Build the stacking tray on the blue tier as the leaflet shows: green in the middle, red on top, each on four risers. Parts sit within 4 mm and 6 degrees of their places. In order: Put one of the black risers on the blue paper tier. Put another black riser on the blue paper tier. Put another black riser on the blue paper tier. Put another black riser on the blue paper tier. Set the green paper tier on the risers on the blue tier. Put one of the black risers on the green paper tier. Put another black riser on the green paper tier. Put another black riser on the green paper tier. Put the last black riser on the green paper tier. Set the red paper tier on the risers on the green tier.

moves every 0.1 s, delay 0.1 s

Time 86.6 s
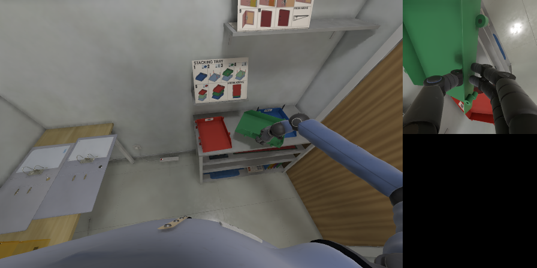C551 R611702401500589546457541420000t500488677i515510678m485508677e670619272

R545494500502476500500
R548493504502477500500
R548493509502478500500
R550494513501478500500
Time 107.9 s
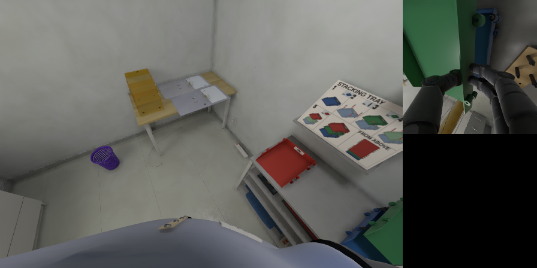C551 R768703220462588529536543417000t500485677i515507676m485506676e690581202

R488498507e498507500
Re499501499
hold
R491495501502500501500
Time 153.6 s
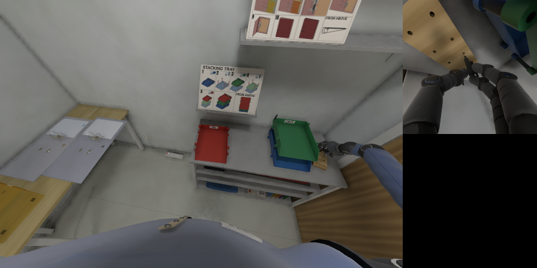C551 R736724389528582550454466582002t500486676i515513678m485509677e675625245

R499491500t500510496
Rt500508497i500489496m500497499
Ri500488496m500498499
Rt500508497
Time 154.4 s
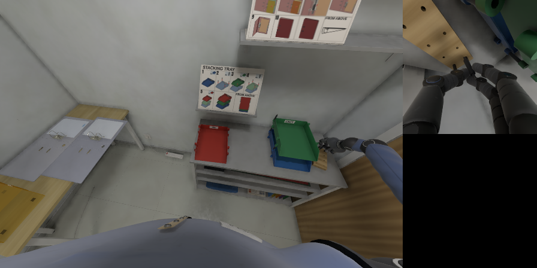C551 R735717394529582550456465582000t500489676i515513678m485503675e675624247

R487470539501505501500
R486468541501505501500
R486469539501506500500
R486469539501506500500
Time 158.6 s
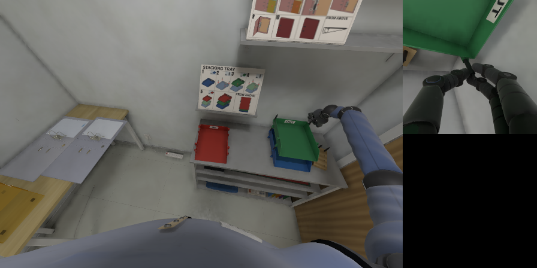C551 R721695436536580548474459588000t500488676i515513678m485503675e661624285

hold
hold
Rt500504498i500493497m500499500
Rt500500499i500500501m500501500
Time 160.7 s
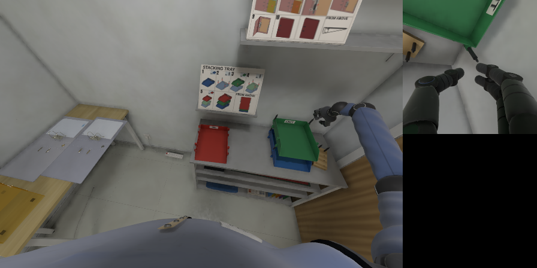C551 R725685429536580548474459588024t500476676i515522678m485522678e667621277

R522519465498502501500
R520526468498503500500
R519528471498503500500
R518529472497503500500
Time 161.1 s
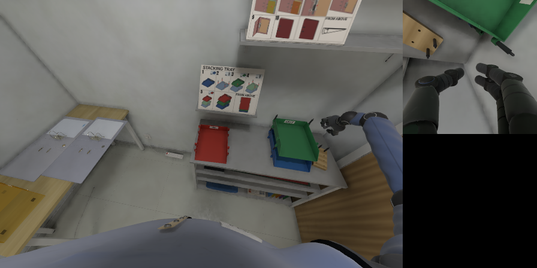C551 R735694414537582544477462589024t500476676i515522678m485522678e670622267

R518530471497503500500
R517530472498503500500
R518530471497504500500
R515526475498503500500
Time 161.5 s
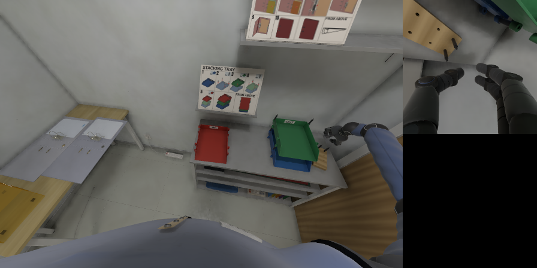C551 R744708401538583540481465592024t500476676i515522678m485522678e671624262

R512521480498503500500
R509515484
R505509490499501500500
R502503494
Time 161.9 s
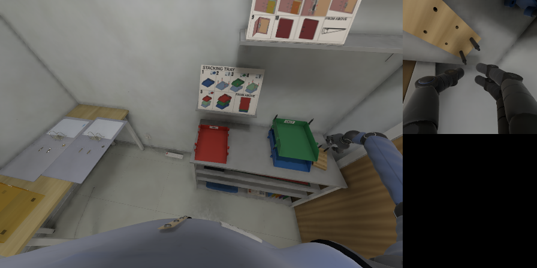C551 R750718393540585535485468594024t500476676i515522678m485522678e670625260

R499499497
hold
hold
hold
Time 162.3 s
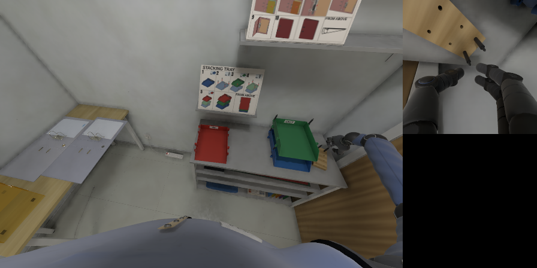C551 R751720391540585535486468594024t500476676i515522678m485522678e670626260

R500506500
R501515501
R500519502500501500500
R501517502
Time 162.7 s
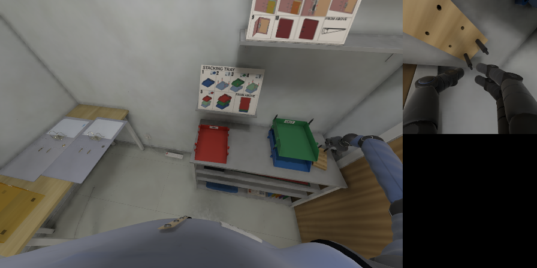C551 R752725392539585535486469594024t500476676i515522678m485522678e669627262

R501514501
R500509500
R499503499
hold
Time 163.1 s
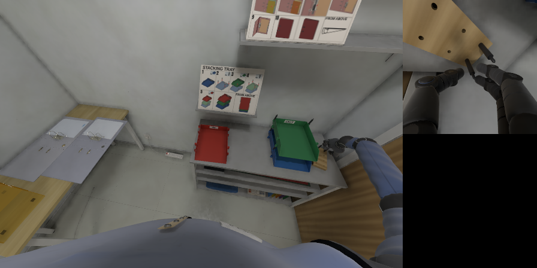C551 R752732392540585534486469594024t500476676i515522678m485522678e666629267

hold
R499498499
hold
hold
hold
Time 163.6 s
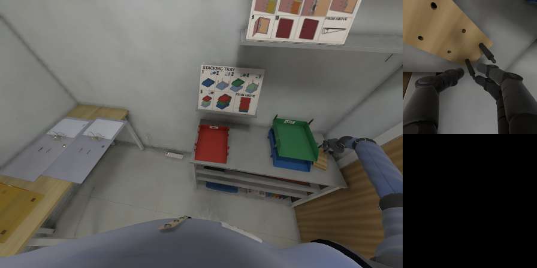C551 R752732393540585534486469594024t500476676i515522678m485522678e666629267

R499497498t500504500i500496500m500497500
Ri500495500m500496500
Rt500504500i500495500
Rt500504500i500495500m500496500
Rt500504500i500495500m500496500
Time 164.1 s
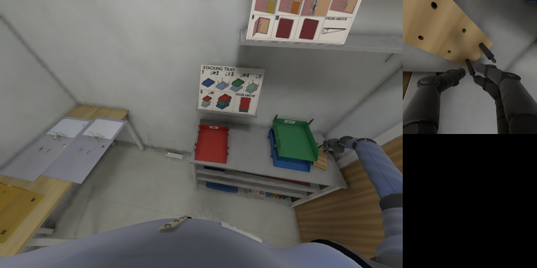C551 R753732393540585534486469594017t500480676i515518678m485519678e666629267

Rt500504500i500495500m500496500
Rt500504500i500495500m500496500
Rt500504500i500495500m500496500
Rt500499500i500499500m500496500
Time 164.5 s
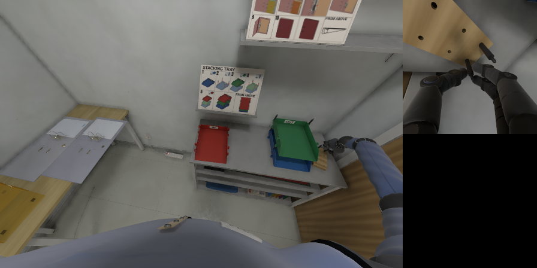C551 R753732393540585534486469594008t500484676i515513678m485515678e666629267

R499493499t500499500m500496500
R499488499i500500499m500496500
R499484499m500496500
R498481498t500502499i500497499m500499500
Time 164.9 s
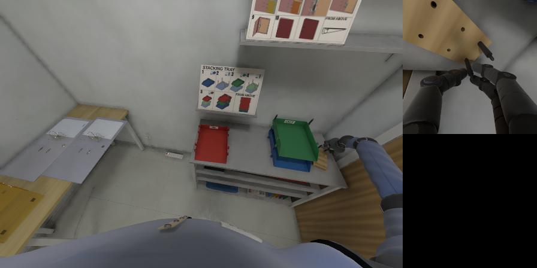C551 R753729393540585534486468594006t500483677i515513679m485510678e667628266

R498480499t500507497i500494498m500497498
R499480499t500511496i500490497m500495497
R499487499t500511496i500490496m500494497
R499494499i500489496
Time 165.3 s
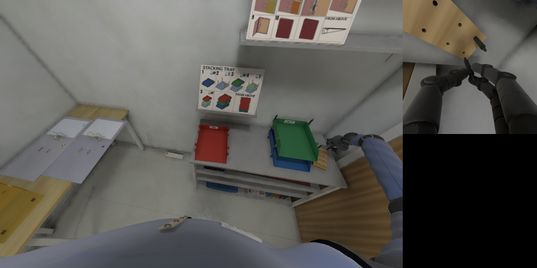C551 R752722393540585534486468594001t500486675i515512678m485507676e669626263

Ri500488495
hold
R497496499
R490488499501499500500i500487495
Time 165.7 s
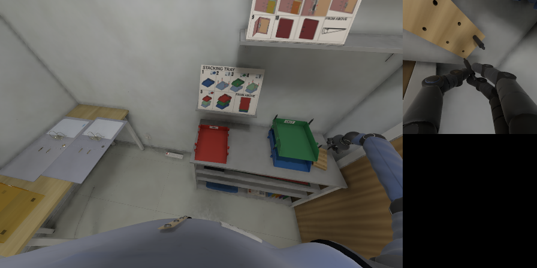C551 R752721393540585534486469594000t500488675i515512678m485503675e669626263

R482478499501498500500
R474469500500498500500
R468464501500498500500
R465461501501497501500e508493489
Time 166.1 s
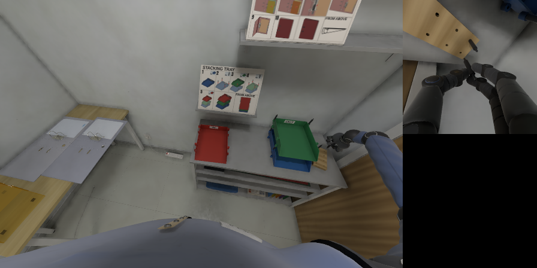C551 R745713393539585536484468593000t500488675i515512678m485503675e671625257

R464463501501496501500
R463464501500497501500
R460468502500497501500
R457471502500496501500
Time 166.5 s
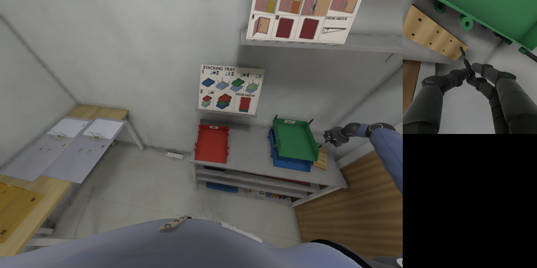C551 R730697394538584539480466592000t500488675i515512678m485503675e675622251

R455475502501496501500
R453479502501496501500
R451482502500495501500
R451484503500496501500
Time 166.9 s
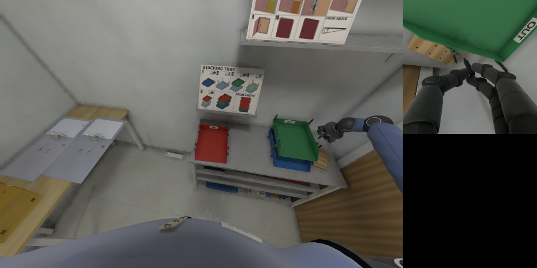C551 R711687396535584542475465590000t500488675i515512678m485503675e675623248

R450485503501496501500
R451486503501495501500
R450486502500495501500
R449486502500496501500
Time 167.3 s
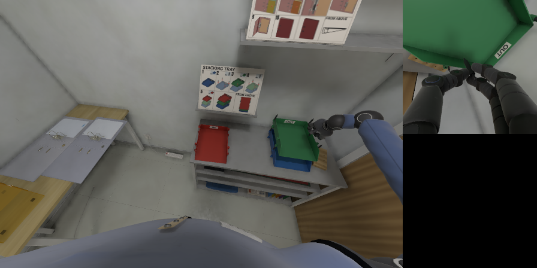C551 R690681397532583546469463588000t500488675i515512678m485503675e674625249

R450487503500496501500
R450492503500496501500t500507498
R449498503501495501500
R451508502501495501500
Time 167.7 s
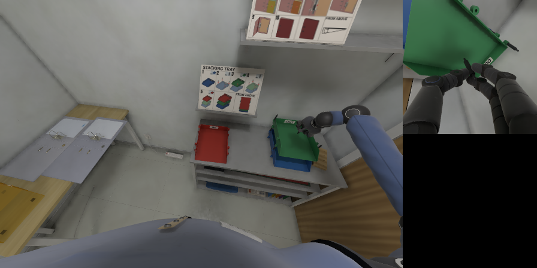C551 R668676399528583548464462586000t500488675i515512678m485503675e671629253

R455516502501496501500t500508497i500486494m500498500
R464521501
R474519501500498500500
R484514500
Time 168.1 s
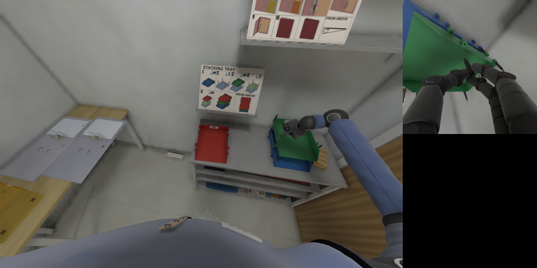C551 R650683400525583551460461583000t500487676i515512678m485502675e665636255

R492509499
R496504499
hold
R498498499
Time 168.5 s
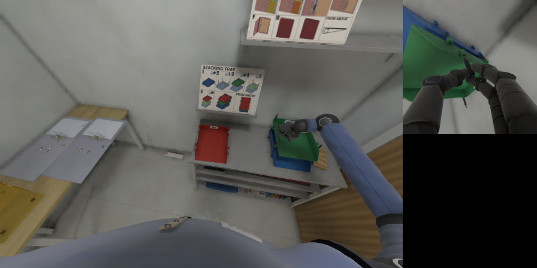C551 R646688400524583551459461583000t500487676i515512678m485502675e664639255

hold
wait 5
R499500501
R499502502
R499503501
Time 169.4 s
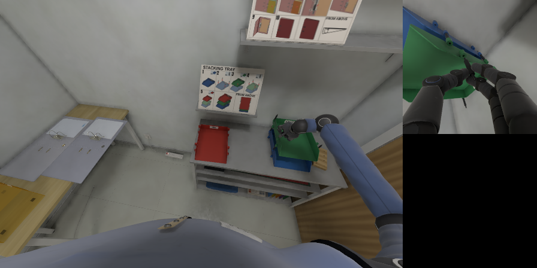C551 R645689401524583551459461583000t500487676i515512678m485502675e663639255

R499503500
R499503499
R499501499
R499501499
